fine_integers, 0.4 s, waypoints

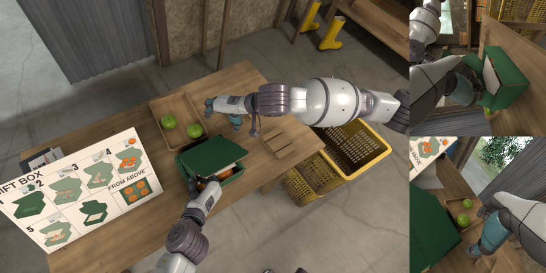R 715 -159 180, 11 -7 -99, 94 32 8, 85, tips 21 6 153, 30 111 155, 6 110 154. L 621 47 136, 80 -18 -58, 16 98 -9, 0, tips 23 -48 152, 32 -65 154, 6 -67 154. Base. Camera 424 229 910, 34 -35 -87, -66 -75 5
71506,-15944,17951,17541,24465,105,8474,2148,553,15324,2952,11093,15494,589,11040,15438,62101,4721,13648,1207,21902,-1907,0,2260,-4837,15243,3154,-6514,15366,596,-6679,15385,0,0,0

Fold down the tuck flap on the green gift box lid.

73754,-13200,16676,21450,24776,223,8511,2149,530,15321,2948,11113,15492,604,11011,15443,62099,4710,13432,1198,21965,-1913,0,2655,-7423,14151,2922,-5067,14720,634,-5962,15066,5,-6,1
